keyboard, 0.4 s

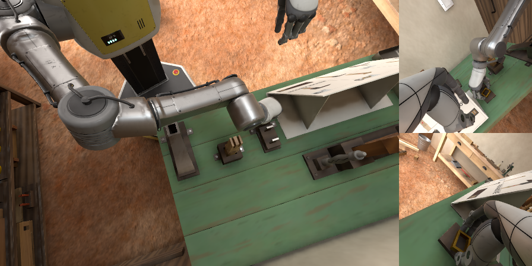R 192 665 247, 5 100 -2, 85 -3 53, 39, tips 14 21 134, 26 76 135, 6 77 136, -11 43 72. L 199 439 399, 0 100 1, -15 -1 99, 11, tips 15 -31 134, 17 -70 135, 7 -47 81, -11 -43 72. Base. Camera 692, -4 96 27, 100 4 0

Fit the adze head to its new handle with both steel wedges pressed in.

R> a1 r3 x18 thumb 2 21 -5 index -1 -8 -2 middle 0 -9 -3 ring 0 0 -4
